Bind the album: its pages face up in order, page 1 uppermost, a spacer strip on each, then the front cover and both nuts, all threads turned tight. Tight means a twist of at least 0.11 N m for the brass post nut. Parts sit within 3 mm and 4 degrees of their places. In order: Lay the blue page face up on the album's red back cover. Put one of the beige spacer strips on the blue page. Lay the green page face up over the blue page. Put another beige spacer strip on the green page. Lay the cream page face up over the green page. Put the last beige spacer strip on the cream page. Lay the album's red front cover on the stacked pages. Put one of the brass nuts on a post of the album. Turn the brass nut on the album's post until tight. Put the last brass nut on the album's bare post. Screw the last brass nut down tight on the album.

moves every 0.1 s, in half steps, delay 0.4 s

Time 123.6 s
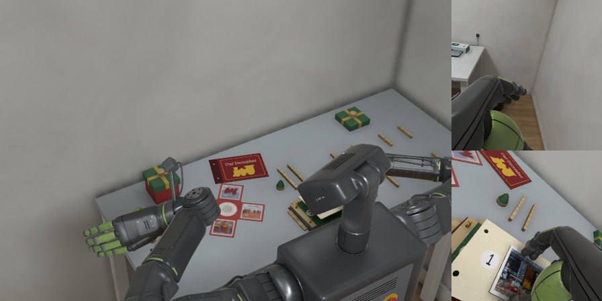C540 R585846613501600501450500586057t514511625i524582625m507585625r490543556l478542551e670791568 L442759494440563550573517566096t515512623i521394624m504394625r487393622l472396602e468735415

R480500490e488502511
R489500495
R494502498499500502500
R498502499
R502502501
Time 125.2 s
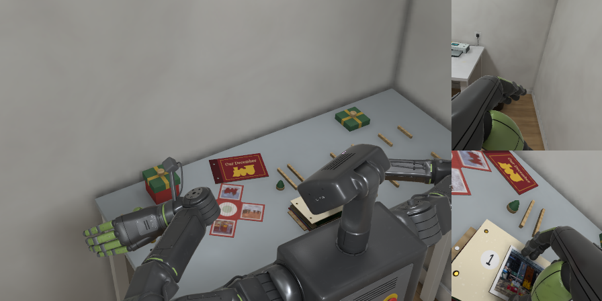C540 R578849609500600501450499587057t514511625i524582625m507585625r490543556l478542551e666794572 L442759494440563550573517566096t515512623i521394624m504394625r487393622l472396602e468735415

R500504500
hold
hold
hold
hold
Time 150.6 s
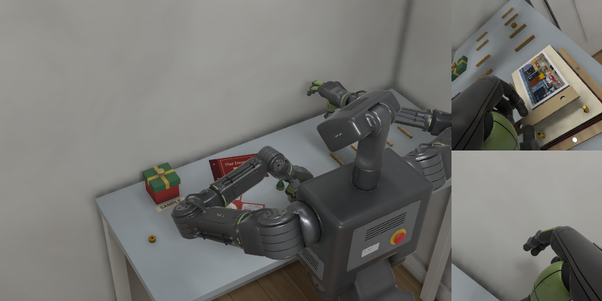C540 R578813683478582553448444565079t515500625i524593626m507594625r490540566l478539560e676794621 L559853607502600497414500450006t518468607i518440608m506455562r490457556l478459551e479813550

L499502496
L499506498
L499506498
L499504498
hold
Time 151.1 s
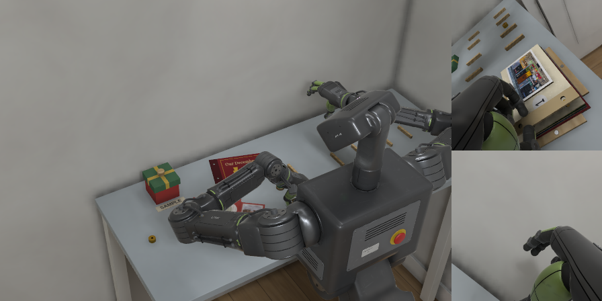C540 R578813683478582553448444565079t515500625i524593626m507594625r490540566l478539560e676794621 L559855604503600495413500451006t518468607i518440608m506455562r490457556l478459551e478814548

hold
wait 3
L500500500500502500500
L500504500500504500500
L501506498
L499504496500496500500
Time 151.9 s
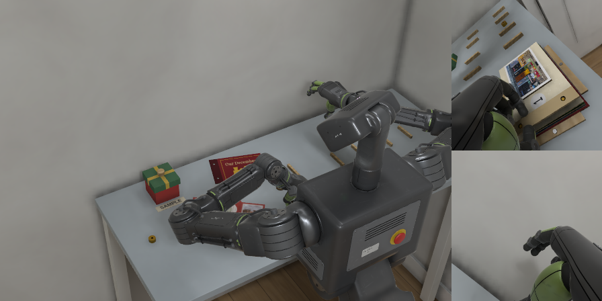C540 R578813683478582553448444565079t515500625i524593626m507594625r490540566l478539560e676794621 L558856604503600495413500451006t518468607i518440608m506455562r490457556l478459551e478814547

hold
L499500498502502501500
L501502498
L501502498500500500500
L499502498e498496501
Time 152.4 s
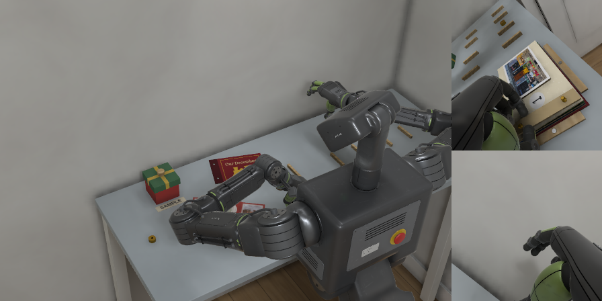C540 R578813683478582553448444565079t515500625i524593626m507594625r490540566l478539560e676794621 L558857604503600494413499451006t518468607i518440608m506455562r490457556l478459551e478815547

L499504498
hold
L499502498
L499502498
L499498498
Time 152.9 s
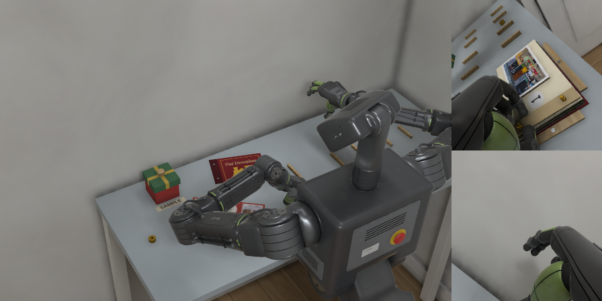C540 R578813683478582553448444565079t515500625i524593626m507594625r490540566l478539560e676794621 L558858604502600495412500452006t518468607i518440608m506455562r490457556l478459551e478815547

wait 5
Li501505498
Lt500498499i501502499
Lt500501500i500499500
Lt500503500i500498500
Lt500505500i499495500
Lt500506501i499492500m500501504r500501502l500501502
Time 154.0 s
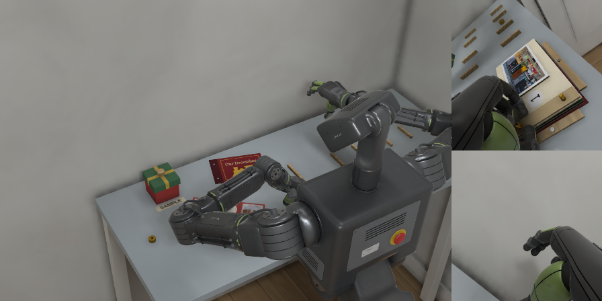C540 R578813683478582553448444565079t515500625i524593626m507594625r490540566l478539560e676794621 L558859604502600495412500452006t518468607i519440608m506455562r490457556l478459551e478815547

Lt499504500m500501506r500502506l500502505
Lm500500506r500501504l500501504
Lt499500499m500500506r500503504
Lm500500505r500502504l501500502
Lm500501504
L501496498
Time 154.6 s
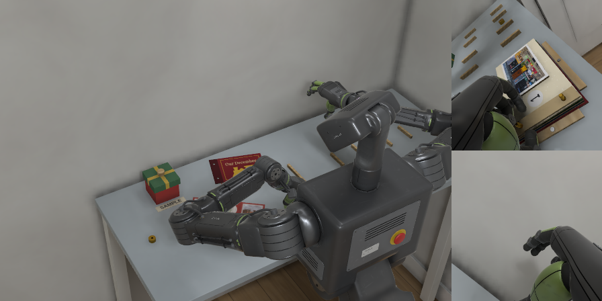C540 R578813683478582553448444565079t515500625i524593626m507594625r490540566l478539560e676794621 L558859604502600495412500452016t518475607i517432608m506456567r490459560l478460554e478815547

L501494498r500499502l500500502
L501488498m500500501
L499478496l500500502
L499464496
L499450498
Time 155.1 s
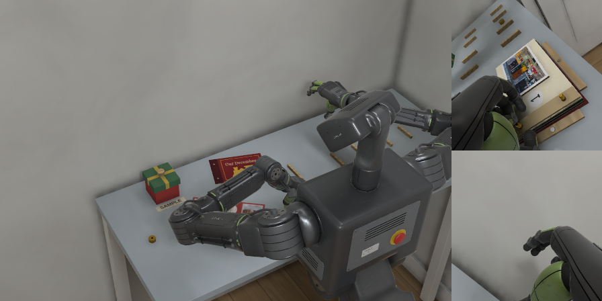C540 R578813683478582553448444565079t515500625i524593626m507594625r490540566l478539560e676794621 L558858604502600495412500452016t517475606i517431608m506457574r490460565l479460558e478814548

L500446500
L501454498
L499472498
L499488498
L499496498
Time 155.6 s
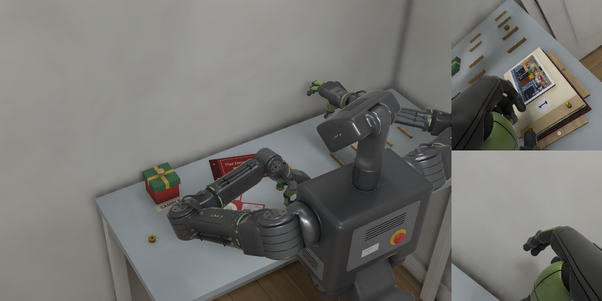C540 R578813683478582553448444565079t515500625i524593626m507594625r490540566l478539560e676794621 L558848604502600495412500452016t517475606i517431608m506457574r490460566l478460559e477810550

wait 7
Rt500495499i500507497m500503499r500500501
Rt500483496i499518493m499513496r499503517l501499507
Rt500473490i498528488m498525491r496527543l499509532
Rt500472485i498525487m498526488r495568542l494545544
Rt498481486i498516489m498522487r497582517l490582517
